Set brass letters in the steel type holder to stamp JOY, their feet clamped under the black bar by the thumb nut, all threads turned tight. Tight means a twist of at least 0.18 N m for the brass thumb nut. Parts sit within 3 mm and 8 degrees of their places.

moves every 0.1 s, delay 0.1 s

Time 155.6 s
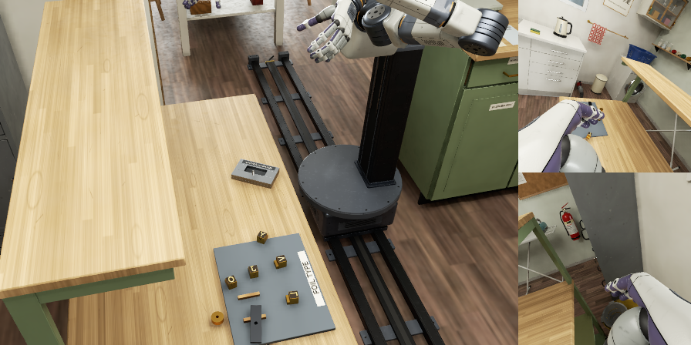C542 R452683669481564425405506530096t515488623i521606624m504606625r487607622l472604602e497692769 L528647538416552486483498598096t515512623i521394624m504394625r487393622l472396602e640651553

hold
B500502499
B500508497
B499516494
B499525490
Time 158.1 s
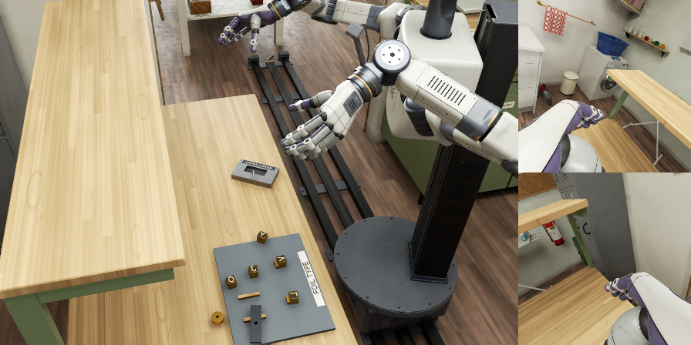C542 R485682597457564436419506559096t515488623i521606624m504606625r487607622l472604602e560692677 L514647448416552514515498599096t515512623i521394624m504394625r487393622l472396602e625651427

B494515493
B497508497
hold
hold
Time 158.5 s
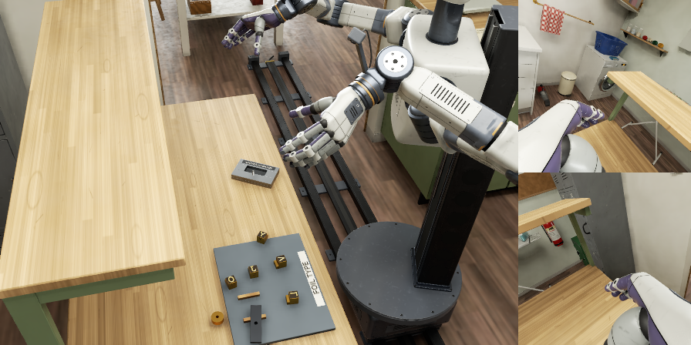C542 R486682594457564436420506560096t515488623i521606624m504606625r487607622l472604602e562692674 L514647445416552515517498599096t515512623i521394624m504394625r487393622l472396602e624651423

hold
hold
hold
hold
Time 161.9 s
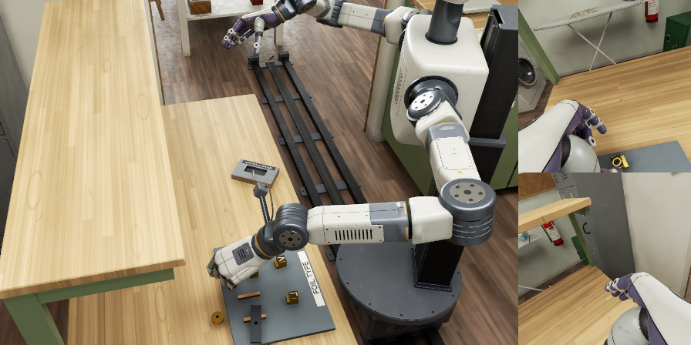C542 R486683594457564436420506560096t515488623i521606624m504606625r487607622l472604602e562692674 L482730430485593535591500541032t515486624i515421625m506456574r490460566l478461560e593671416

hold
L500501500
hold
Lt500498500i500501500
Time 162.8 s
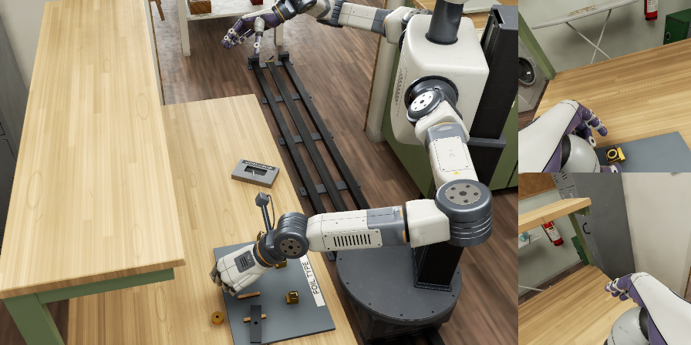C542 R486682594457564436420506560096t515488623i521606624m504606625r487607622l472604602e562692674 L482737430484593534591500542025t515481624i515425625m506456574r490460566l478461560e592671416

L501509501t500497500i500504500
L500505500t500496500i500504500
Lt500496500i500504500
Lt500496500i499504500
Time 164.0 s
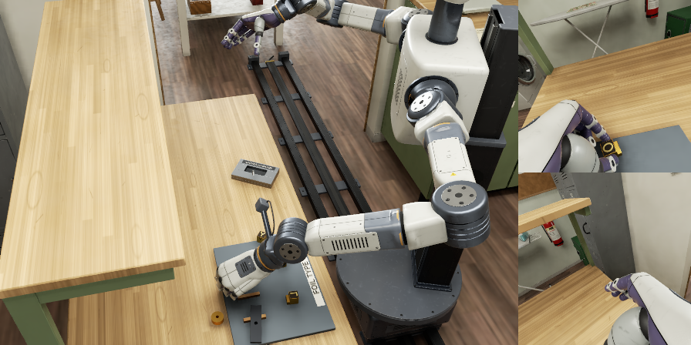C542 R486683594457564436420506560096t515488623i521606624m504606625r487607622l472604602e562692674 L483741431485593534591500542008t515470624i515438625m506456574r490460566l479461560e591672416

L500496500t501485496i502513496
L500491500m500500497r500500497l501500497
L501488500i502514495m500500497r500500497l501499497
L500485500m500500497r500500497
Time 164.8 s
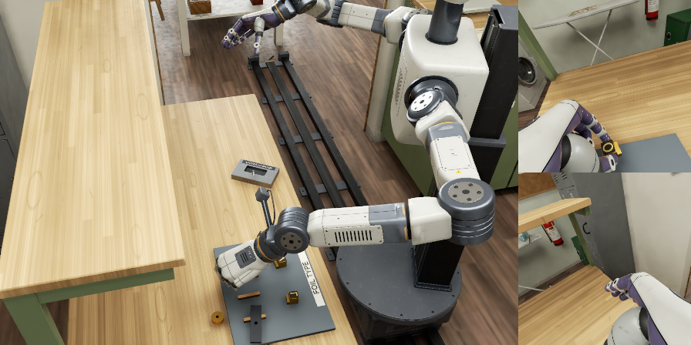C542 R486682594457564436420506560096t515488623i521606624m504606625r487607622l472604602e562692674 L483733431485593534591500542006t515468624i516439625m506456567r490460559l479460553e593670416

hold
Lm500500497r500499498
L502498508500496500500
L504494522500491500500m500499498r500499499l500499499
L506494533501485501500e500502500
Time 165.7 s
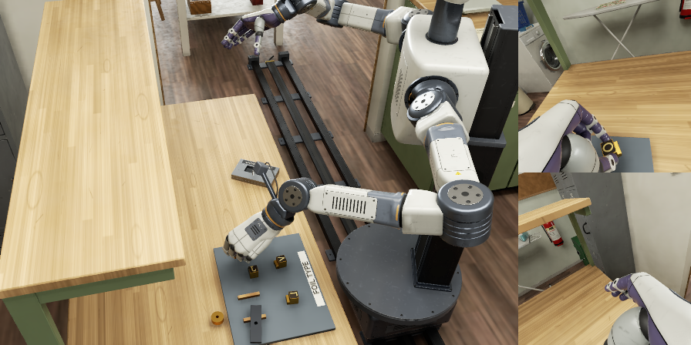C542 R486682594457564436420506560096t515488623i521606624m504606625r487607622l472604602e562692674 L486731448474592529574500567007t515468624i516439625m506455563r490458556l478459551e591672416

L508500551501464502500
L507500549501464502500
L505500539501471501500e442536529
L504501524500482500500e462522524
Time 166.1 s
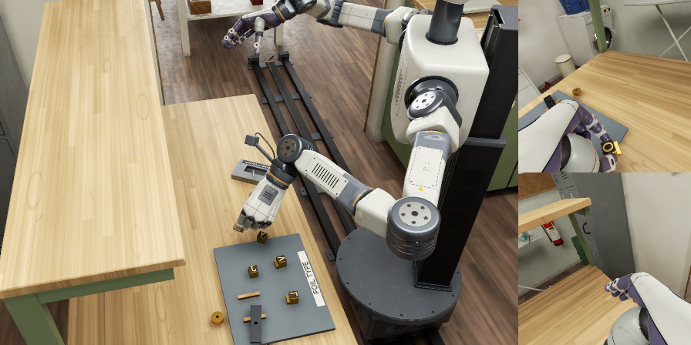C542 R486683594457564436420506560096t515488623i521606624m504606625r487607622l472604602e562692673 L489731470458590511526500597007t515468624i516438625m506455563r490457556l478459551e564693425

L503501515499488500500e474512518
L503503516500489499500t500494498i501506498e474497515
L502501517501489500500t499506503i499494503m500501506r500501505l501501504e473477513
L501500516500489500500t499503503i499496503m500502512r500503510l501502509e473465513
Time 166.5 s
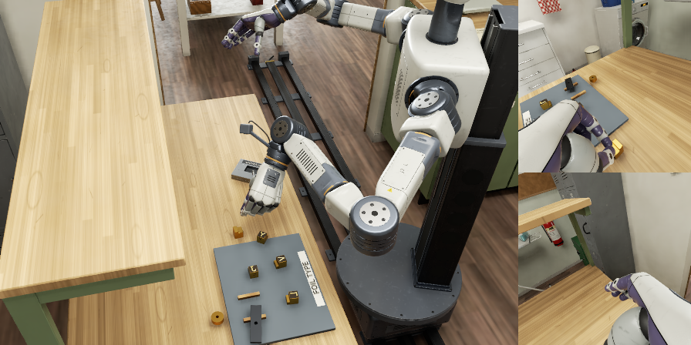C542 R486682594457564436420506560096t515488623i521606624m504606625r487607622l472604602e562692673 L490731477456590503507500600000t516459622i517448623m506455563r490457556l478459551e552691432

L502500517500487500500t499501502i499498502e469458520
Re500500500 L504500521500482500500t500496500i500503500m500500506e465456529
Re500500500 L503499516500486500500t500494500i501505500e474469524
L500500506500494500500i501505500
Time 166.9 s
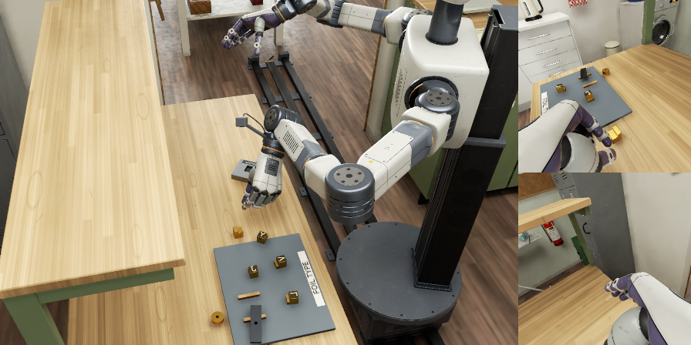C542 R486682594457564436420506560096t515488623i521606624m504606625r487607622l472604602e562692674 L491731484455589494487500599000t515461624i516445625m506457574r490460566l479461560e542678440

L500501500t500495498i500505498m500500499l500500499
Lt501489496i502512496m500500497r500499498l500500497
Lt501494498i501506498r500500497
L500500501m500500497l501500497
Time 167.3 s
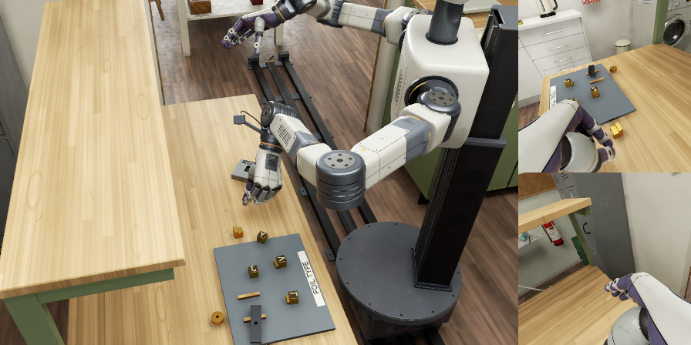C542 R486682594457564436420506560096t515488623i521606624m504606625r487607622l472604602e562692673 L491731486456589492482500598000t515458624i517448626m506457572r490460565l479461558e539675442

L500499501501500500500t500496499i500504499m500500497r500500498
L502497502508501499500t500502500i500498500m500500499r500499500l501500500e507491494
L505495505516502498500t500513500i499487500m500500502r500500502l500500502
L509492510526502497500t500517500i498480501m500500505l500500503
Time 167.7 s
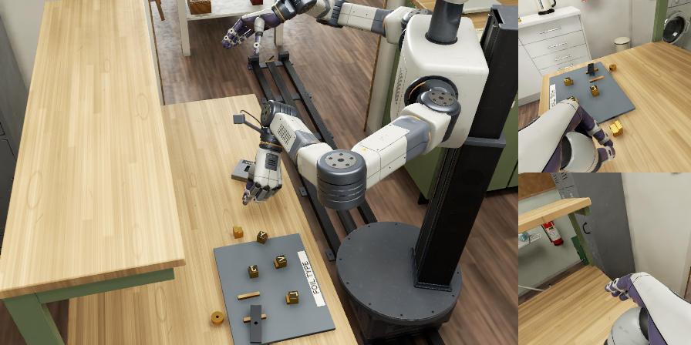C542 R486683595457564436420506560096t515488623i521606624m504606625r487607622l472604602e562692673 L491730487457590500483492598000t515460625i517447626m506457570r490460563l479461556e543672439

L511490515533501497500t500518500i498480500r500500502l500500502
L513489518538500497500i499489499r500500502l500500502
L514490520540500496500
L513490522541498495500i500499499
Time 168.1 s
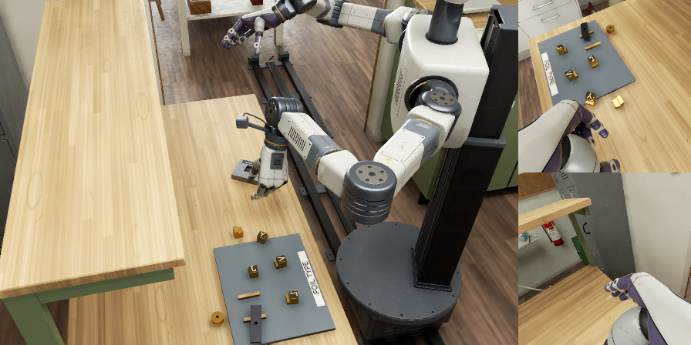C542 R486683594457564436420506560096t515488623i521606624m504606625r487607622l472604602e562692674 L497726495461581544482447583022t515479625i515427626m506457574r490460566l479461559e558675427

L512490523541496494500
L509491522541493494500
L505492520540491493500
L501493518539488492500i500501500
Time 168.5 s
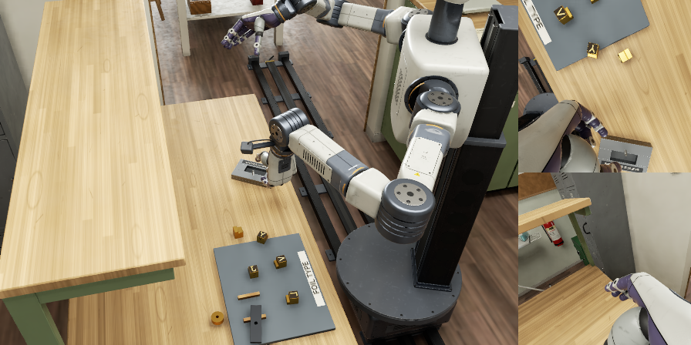C542 R486683594457564436420506560096t515488623i521606624m504606625r487607622l472604602e562692674 L501720507461546579471412537024t515480625i515426625m506457575r490460566l479461560e572678420

L497493515538485491500
L492494509536481490500
L487496504534478490500
L483497498531476489500
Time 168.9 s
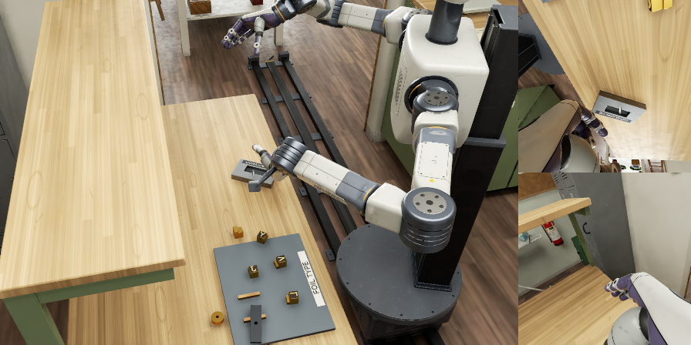C542 R486683594457564436420506560096t515488623i521606624m504606625r487607622l472604602e562692674 L499716512447511584458411485024t515480625i515427625m506457575r490460566l479461560e578679418

L480498492529473488500
L477500485525471488500
L476502480522469486500
L478504473520467484500
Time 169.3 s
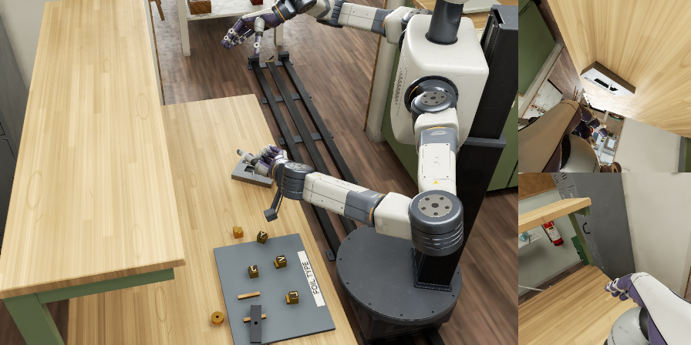C542 R486683594457564436420506560096t515488623i521606624m504606625r487607622l472604602e562692673 L490714508418492557461435435024t515480625i515427625m506457575r490460566l479461560e582679417

L480505470518468484500
L486506473513474486500
L493506480508482488500
L496506483506485489500
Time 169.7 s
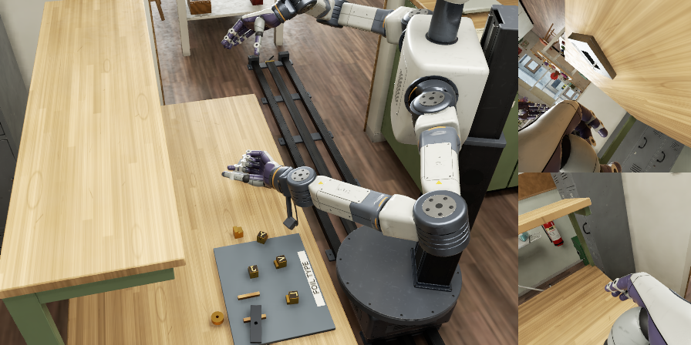C542 R486682594457564436420506560096t515488623i521606624m504606625r487607622l472604602e562692673 L480716495401504514485462409024t515480625i515427625m506457575r490460566l479461560e584679417

L496506482506486488500
L499509478508484483500
L502514472511479477500
L508520472514478473500
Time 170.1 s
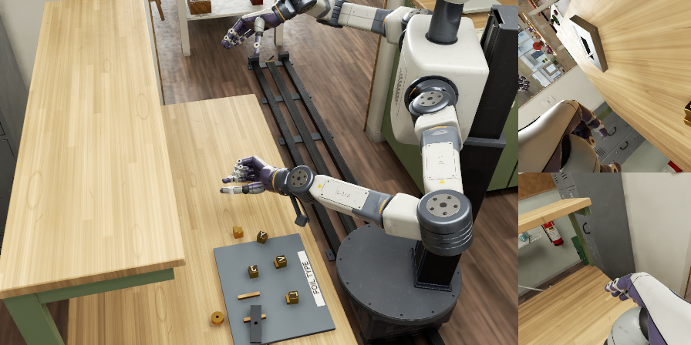C542 R486683594457564436420506560096t515488623i521606624m504606625r487607622l472604602e562692673 L479721484405528489503475403024t515480625i515427625m506457575r490460566l479461560e587678416

L512523476515481471500
L513521482516485473500
L512519490515489478500
L510516494513492483500
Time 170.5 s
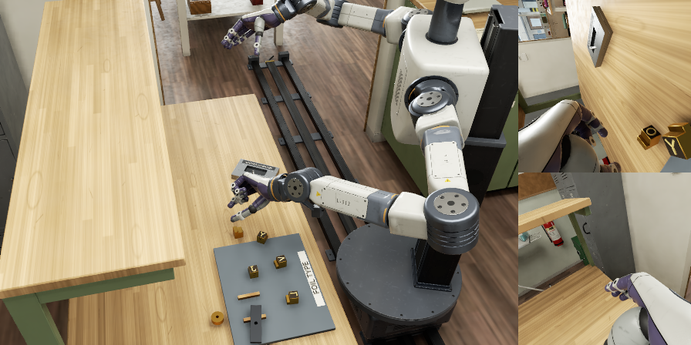C542 R486683594457564436420506560096t515488623i521606624m504606625r487607622l472604602e562692673 L485732474428566478522491403024t515480625i515427625m506457575r490460566l479461560e588677416

L507512497510494488500
L504507498506496493500
hold
hold
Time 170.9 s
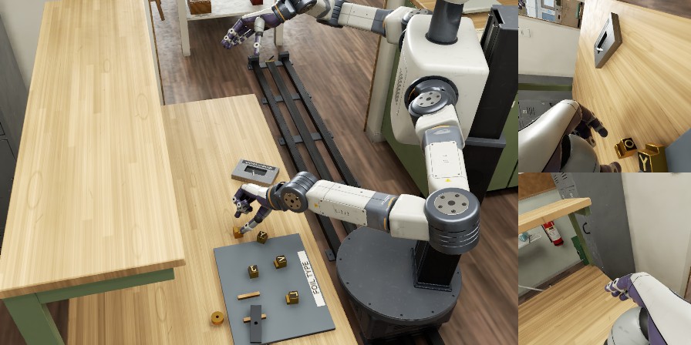C542 R486683594457564436420506560096t515488623i521606624m504606625r487607622l472604602e562692673 L488737473441579482529500404024t515480625i515427625m506457575r490460566l479461560e588677416

L499501500501500500500
L499506500
L500511500
L500514501
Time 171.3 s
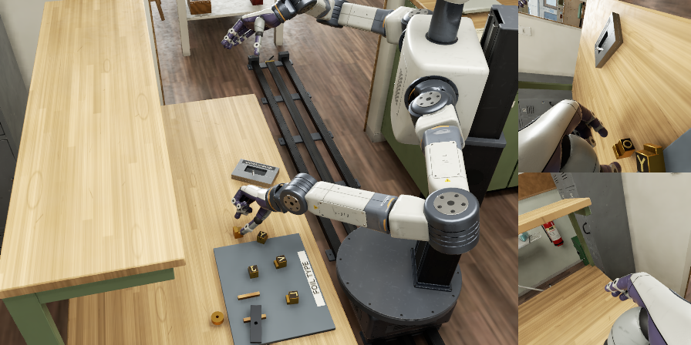C542 R486682594457564436420506560096t515488623i521606624m504606625r487607622l472604602e562692673 L488738473441579483529500404024t515480625i515427625m506457575r490460566l479461560e588677416

L500513500
L500510500500499500500
L500507500
hold
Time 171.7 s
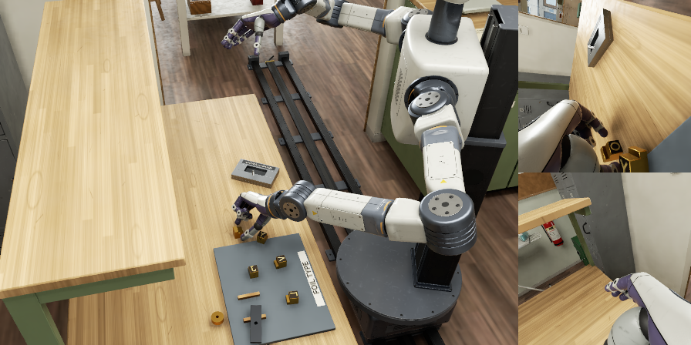C542 R486683594457564436420506560096t515488623i521606624m504606625r487607622l472604602e562692673 L488743473441579482529500404024t515480625i515427625m506457575r490460566l479461560e587678416

hold
hold
Lt500494500i500505500
hold
Lt500494500i500505500
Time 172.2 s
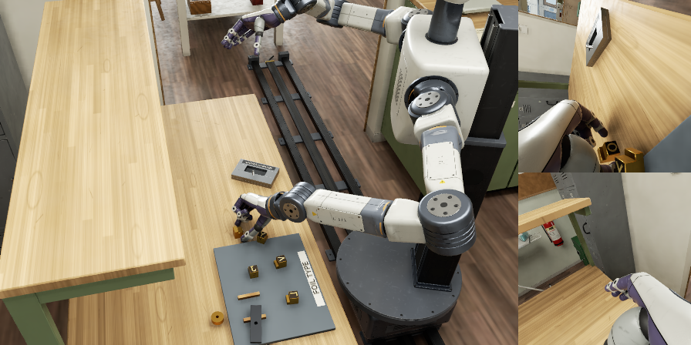C542 R486682594457564436420506560096t515488623i521606624m504606625r487607622l472604602e562692673 L488744473441579482530500404020t515477625i515429626m506457575r490460566l479461560e586678416

Lt500495500i500505500
Lt500495500i500505500
Lt500495500i500506500
Lt500495500i500506500
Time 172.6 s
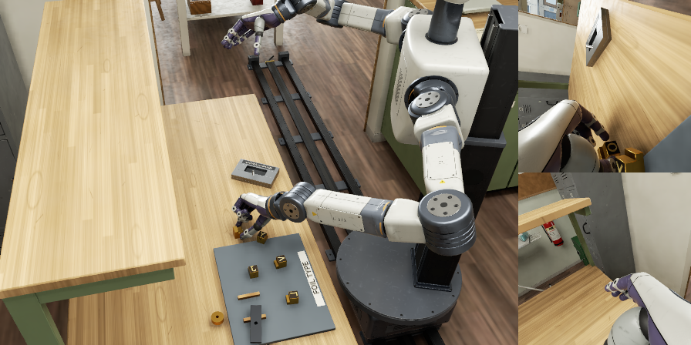C542 R486683594457564436420506560096t515488623i521606624m504606625r487607622l472604602e562692673 L488744473441579482530500404011t515472625i515435626m507457575r490460566l479461560e586678416

Lt500494500i501506500
L500501500t500496499i501504499
Lt501490497i502509497m500500497r500499498l500500498
Lt501485495i502514495r500500497
Lt501485495i502514495m500500497r500500497l501500497
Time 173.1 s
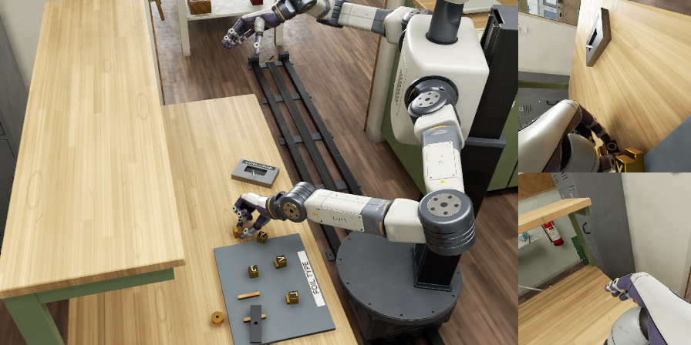C542 R486682594457564436420506560096t515488623i521606624m504606625r487607622l472604602e562692673 L488744473441579482530500404006t515469625i516438626m507456573r490460565l479461559e586678416

Lt501484495i502516495m500500497r500500497
Lm500500497r500500497l501499497
L500499500m500500497r500500497
L500496500t502484495m500500497r500500497l500500498
L500492500m500500497r500499497l500500498
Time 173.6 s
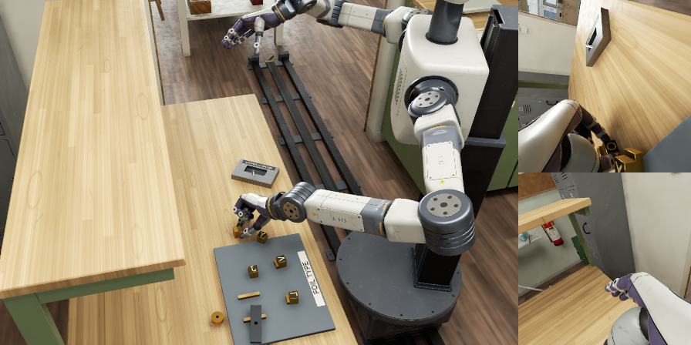C542 R486683594457564436420506560096t515488623i521606624m504606625r487607622l472604602e562692673 L488744473441579482530500404006t515468625i515439626m507456569r490460561l479460555e587678416

L500488500
L500485500m500500497r500499497l500499498
L500483500
L500486500
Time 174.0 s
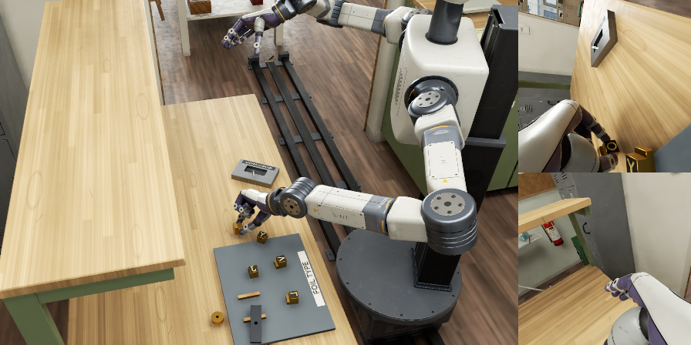C542 R486683594457564436420506560096t515488623i521606624m504606625r487607622l472604602e562692673 L488740473441579482530500404006t515468625i515439626m507456566r490459558l479460553e588677416

Lm500499498r500499499l500499499
hold
L499500500
hold
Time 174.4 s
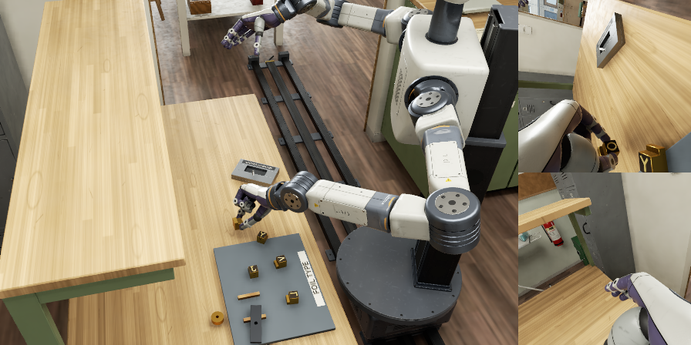C542 R486683594457564436420506560096t515488623i521606624m504606625r487607622l472604602e562692673 L488736473441579482530500404006t515468625i515439626m507455563r490458556l478458551e588677416

hold
L501490510501497496500
L502481521504494491500
L502483533508488482500
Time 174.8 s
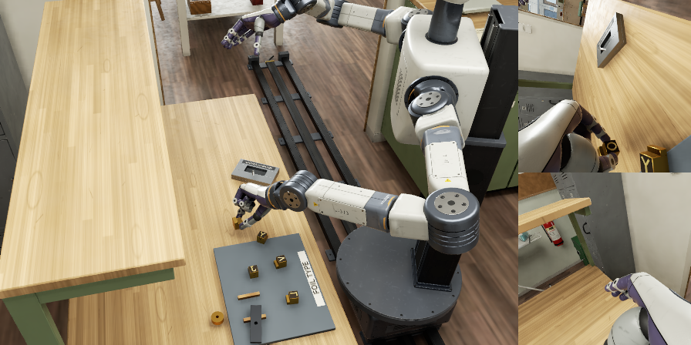C542 R486682594457564436420506560096t515488623i521606624m504606625r487607622l472604602e562692673 L488734476445582482532501405007t515468625i515439626m507455563r490458556l478458551e586678416

L503491541512483475500
L502495541515481473500
L501498538517481473500
L502498535520480474500
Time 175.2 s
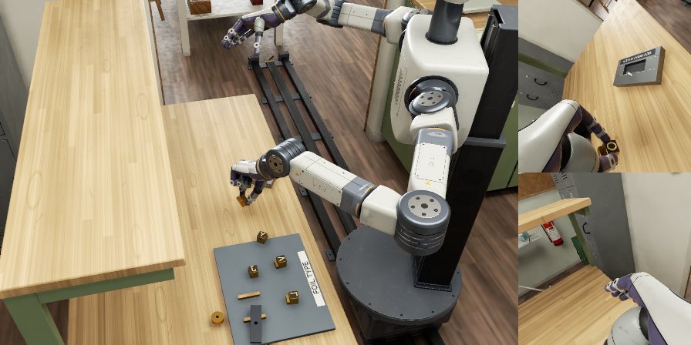C542 R486683595457564436420506560096t515488623i521606624m504606625r487607622l472604602e562692673 L491731492482598490555502416006t515468625i515439626m507455563r490458556l478458551e570683421

L503500534522480476500
L503501533524480479500e488504506
L503501534525480480500
L504502534525481483500
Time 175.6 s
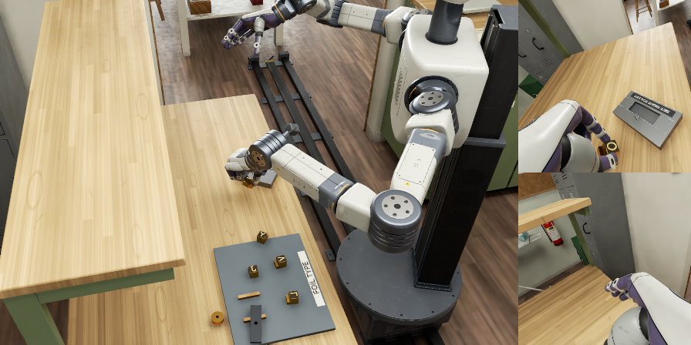C542 R486683594457564436420506560096t515488623i521606624m504606625r487607622l472604602e562692673 L493731507512597519575503434006t515468625i515439626m507455563r490458556l478458551e564686424

L506504535525482485500
L506508533523484489500
L505511528518488492500
L504514518511493496500
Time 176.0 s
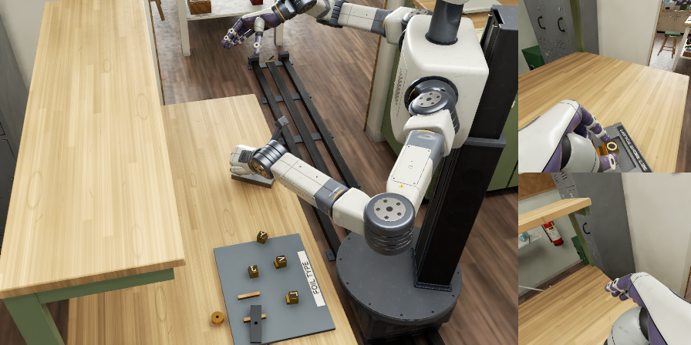C542 R486682594457564436420506560096t515488623i521606624m504606625r487607622l472604602e562692673 L496733525523577559592503460006t515468625i515439626m507455563r490458556l478458551e562691426

L502515508
L501510503
hold
hold
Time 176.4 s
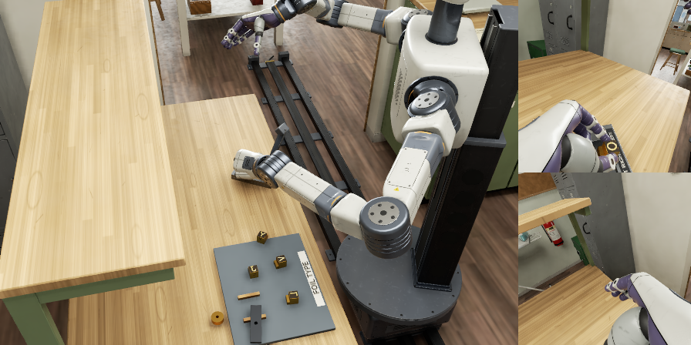C542 R486683594457564436420506560096t515488623i521606624m504606625r487607622l472604602e562692673 L497737529522573565593504464006t515468625i515439626m507455563r490458556l478458551e562692426

hold
L499502498502499501500
L499505497503497501500
L500505498502498501500
